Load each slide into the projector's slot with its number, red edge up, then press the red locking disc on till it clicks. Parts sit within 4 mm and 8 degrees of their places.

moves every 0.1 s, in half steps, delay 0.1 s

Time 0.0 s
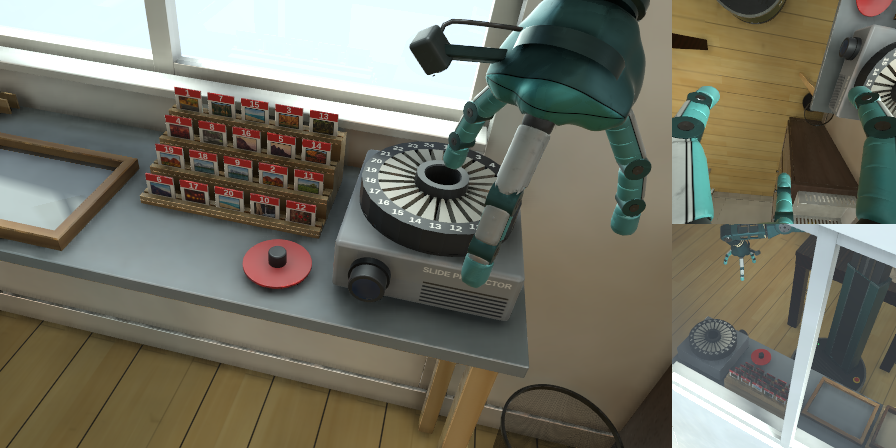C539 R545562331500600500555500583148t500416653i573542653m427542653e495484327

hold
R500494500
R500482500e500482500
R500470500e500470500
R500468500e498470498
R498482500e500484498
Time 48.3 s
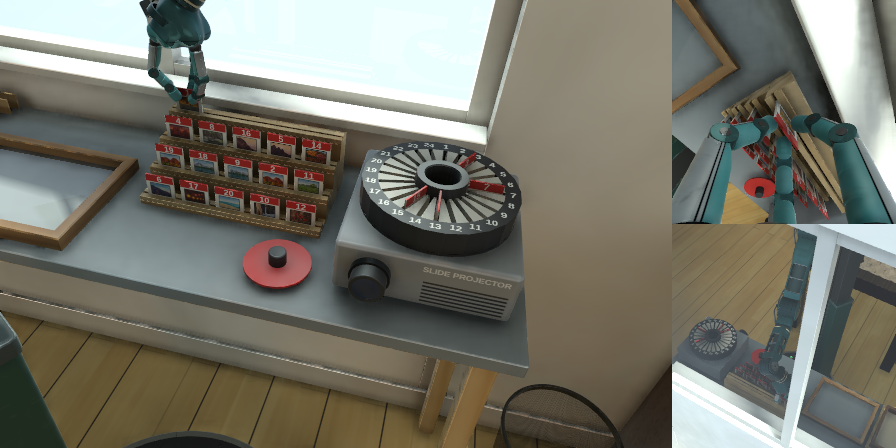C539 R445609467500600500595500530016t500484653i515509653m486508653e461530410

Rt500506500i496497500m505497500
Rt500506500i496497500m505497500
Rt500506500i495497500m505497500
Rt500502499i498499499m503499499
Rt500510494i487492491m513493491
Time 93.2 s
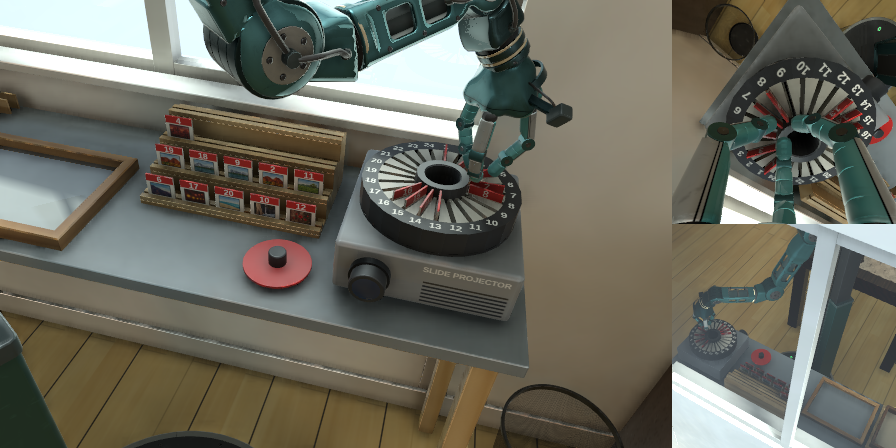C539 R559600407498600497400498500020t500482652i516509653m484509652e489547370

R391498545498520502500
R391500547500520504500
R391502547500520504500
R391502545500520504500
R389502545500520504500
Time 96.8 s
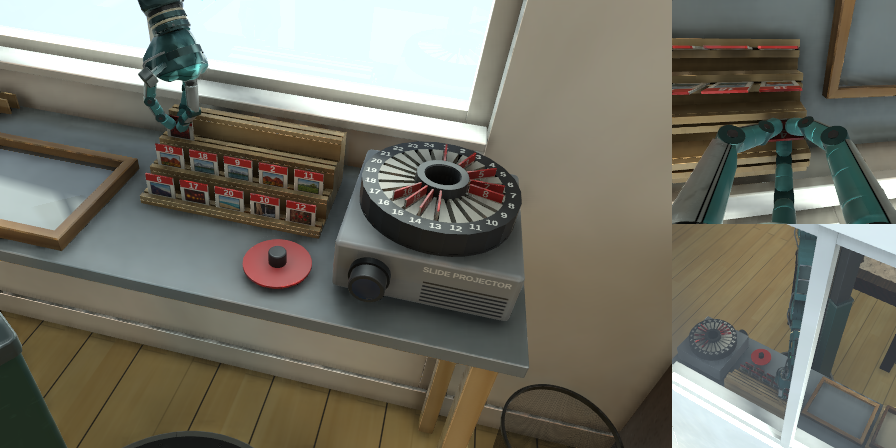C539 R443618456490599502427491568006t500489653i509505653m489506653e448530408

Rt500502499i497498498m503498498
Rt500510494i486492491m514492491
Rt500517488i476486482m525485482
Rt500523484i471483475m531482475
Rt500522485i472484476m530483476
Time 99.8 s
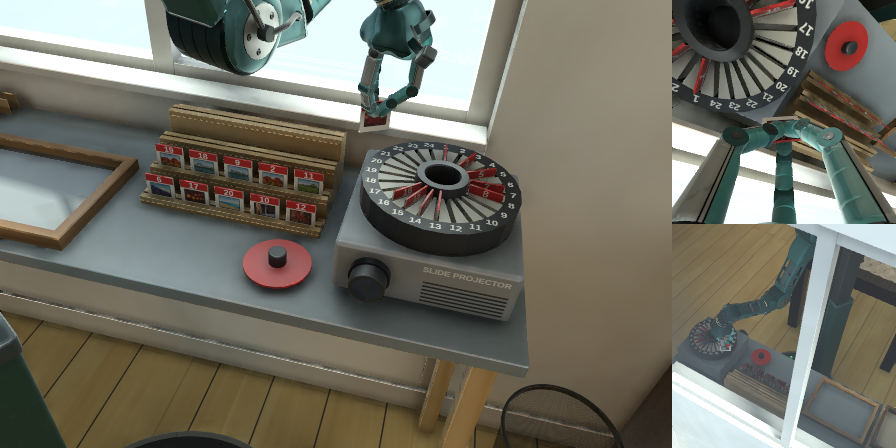C539 R528593431488599500402488518000t500494651i506503652m491505652e481546380

R606502470502482500500
R606502470502482498500
R604502470502482498500
R590502473500484498500
R567502481500490498500
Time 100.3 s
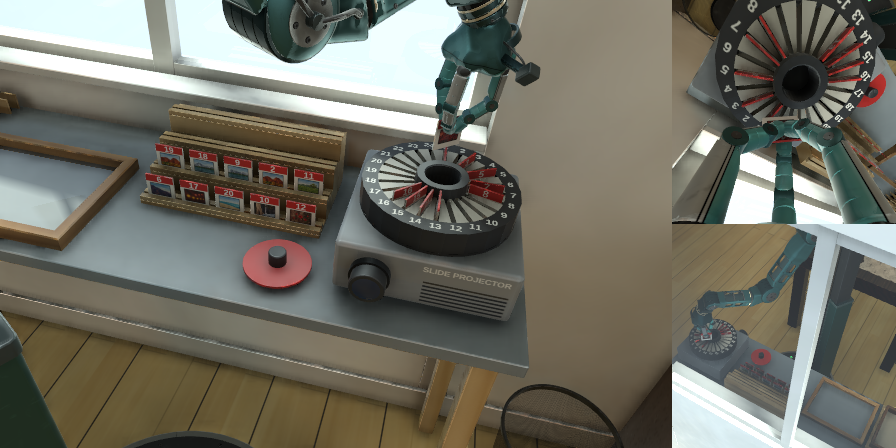C539 R555593423488599499401488501000t500494651i506503652m491505652e495541380

R539500489502494500500
R516500497
hold
R498500500500500498500
hold
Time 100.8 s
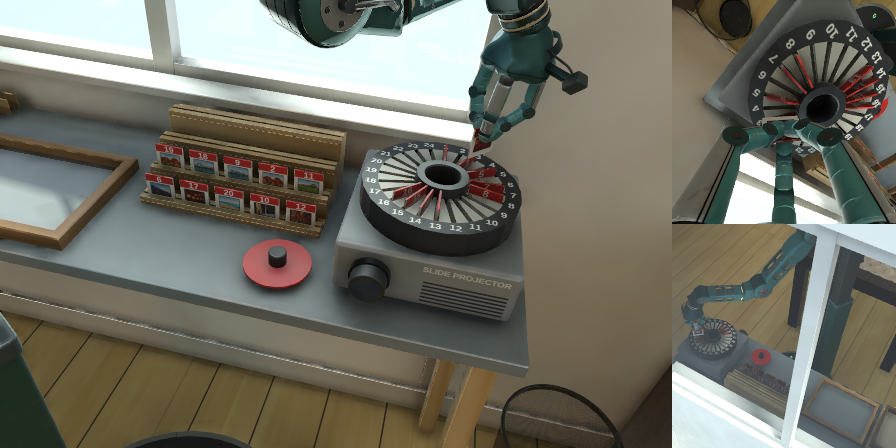C539 R565594420488599499401488495000t500494651i506503652m491505652e502537380

hold
R500504500498500500500
R500508500496500500500
R502508500496500500500
R502508500496502500500
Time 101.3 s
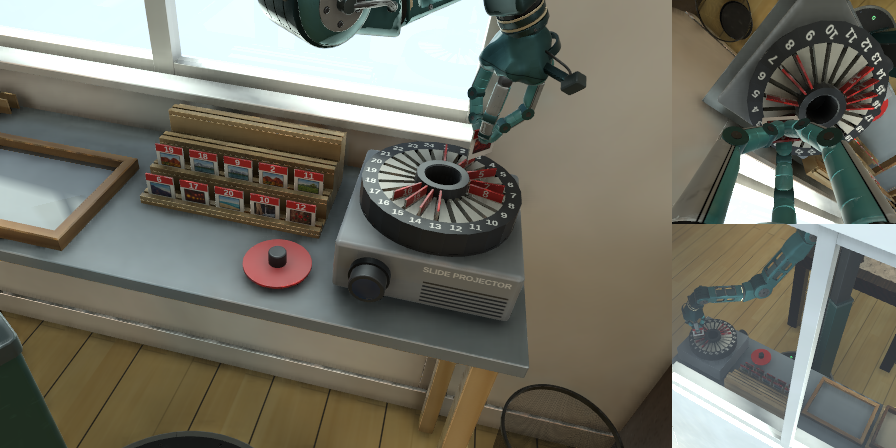C539 R565594420488599498401488495000t500494651i506503652m491505652e502537381

R500514500
R500520500
R498522498
R496520498
R496520498
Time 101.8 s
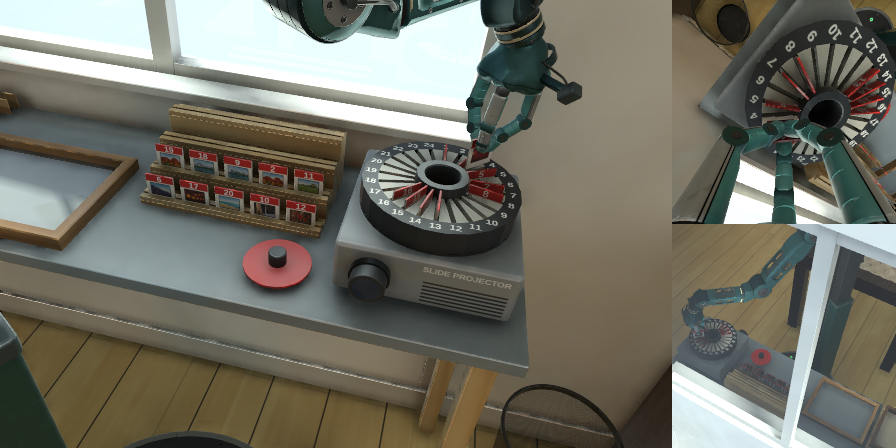C539 R565598420488599496401488496000t500494651i506503652m491505652e502537381

R498520500
R500520500
R500520500
R502514500
hold
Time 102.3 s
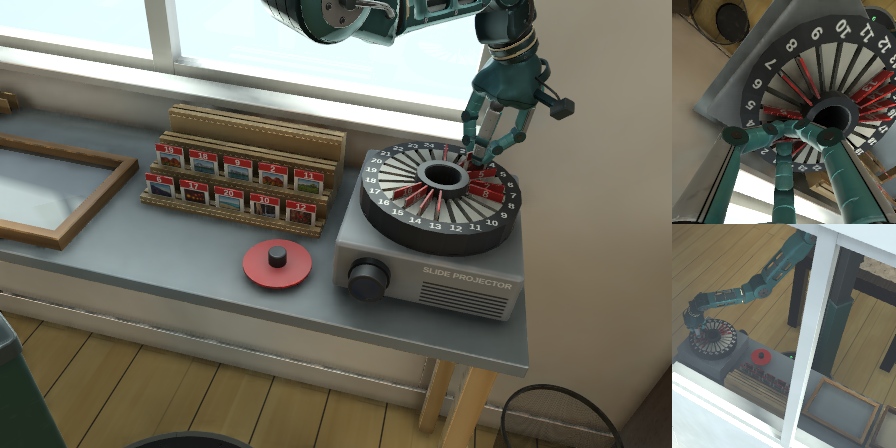C539 R565604419488599496401488496000t500494651i506503652m491505652e502537381

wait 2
Rt500511494i485491490m516491490
Rt500501500i499500500m501500500
R500500500t500499500i501500500m499500500
Rt500499499i501501499m499500499
Rt500498499i501501499m499500499
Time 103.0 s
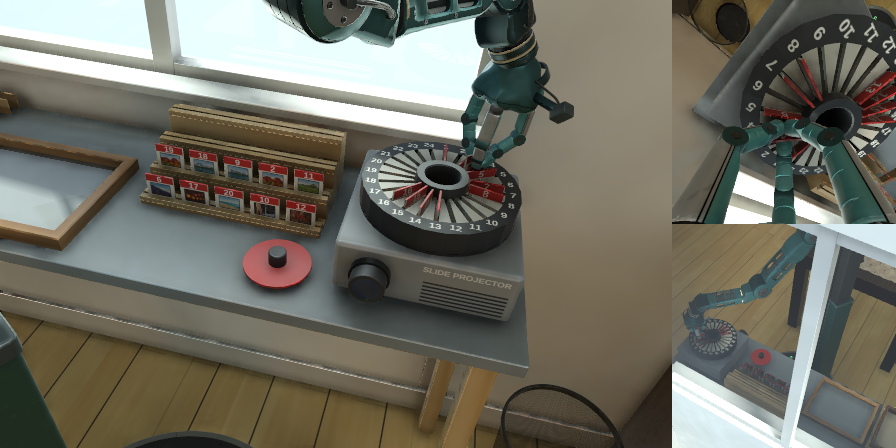C539 R565605419488599496401488496002t500492652i507504653m489506653e502537381

Rt500498499i502501499m499501499
Rt500492500i507504500m494503499
Rt500492501i508504501m494503500
Rm497502500
Rm500500501
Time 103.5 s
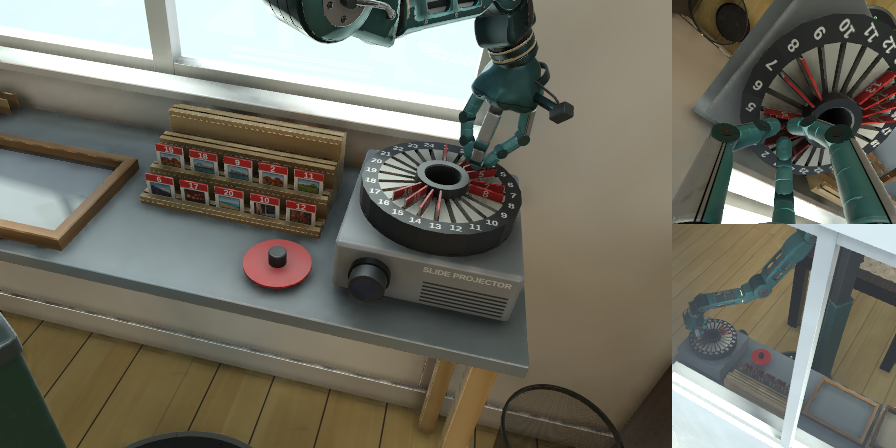C539 R565605419488599496401488496016t500485651i513507652m484509652e502537381

R498490500
R492476503500498500500
R468470506500496498500t500499500
R431476515502492496500
R399488520502490496500
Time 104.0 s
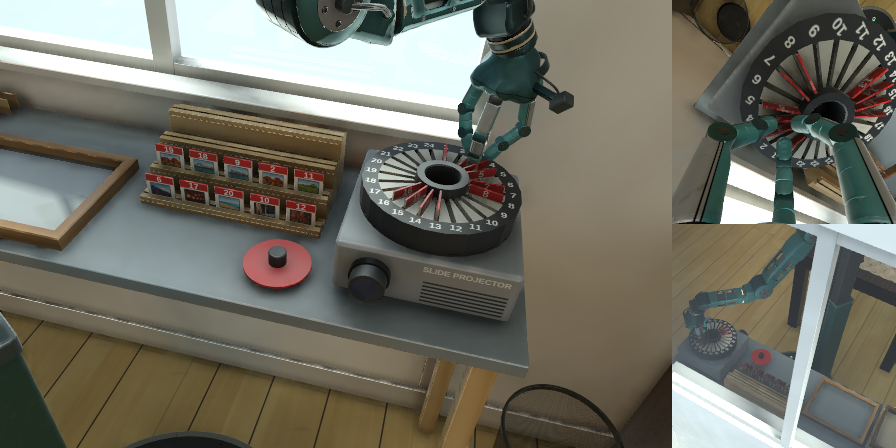C539 R563601420489599496401489495019t500482652i516509652m484509653e500538381

R383496523502488496500
R381500523502488496500
R383500523502488496500
R383502523502488498500
R385506523502488498500
